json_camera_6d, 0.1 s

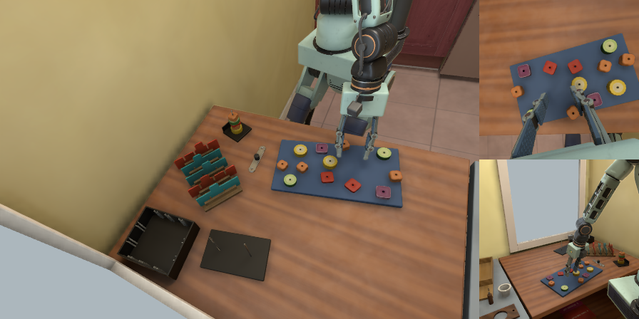R 309 -26 721, 11 78 62, -95 -11 30, 53. Base. Camera 689, -19 -57 -80
{"arm": {"position": [0.309, -0.026, 0.721], "rotation": [-0.304, 0.621, -0.722, -0.946, -0.109, 0.305], "gripper": 0.053}, "base": [0.000, 0.000, 0.000]}

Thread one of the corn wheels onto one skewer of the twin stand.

{"arm": {"position": [0.293, -0.024, 0.730], "rotation": [-0.255, 0.633, -0.731, -0.959, -0.066, 0.277], "gripper": 0.053}, "base": [0.000, 0.000, 0.000]}
